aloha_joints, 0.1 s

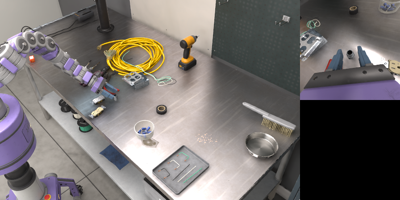R joints -3 21 -33 21 -60 12 -31, 639 164 48, 72 -39 -57, -47 -88 0, 46. Torso joints 214. Base. Camera 589 -1196 1178, 14 73 -67, 97 -25 -7
[-0.055, 0.374, -0.572, 0.368, -1.046, 0.218, -0.542, 0.49, 0.214, 0.000, 0.000, 0.000]

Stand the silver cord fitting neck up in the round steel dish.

[-0.038, 0.390, -0.552, 0.360, -1.131, 0.229, -0.514, 0.49, 0.213, 0.000, 0.000, 0.000]
